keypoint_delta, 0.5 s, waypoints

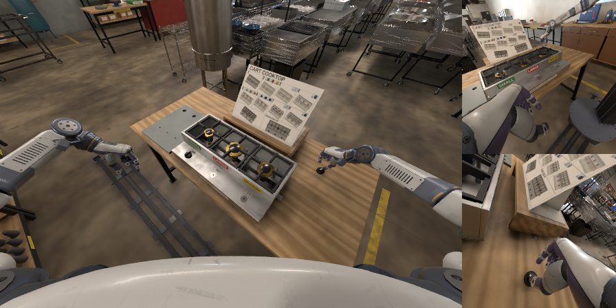R 465 643 437, -2 100 -1, -30 0 95, 15, tips 15 26 124, 15 68 126, 7 44 74, -10 41 66, -22 39 60. L -390 512 316, 24 87 -44, -88 0 -47, 17, tips 15 -24 124, 15 -69 126, 6 -43 74, -10 -40 66, -21 -39 60. Base. Head 0 52. Camera 1523, 0 79 62, 100 0 0

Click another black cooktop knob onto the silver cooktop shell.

R532519512504501507504500497t500500501i500500500m500500500r500500500l500500500 L500500500496500498504500502t500500500i500500500m500500500l500500500 B500500500
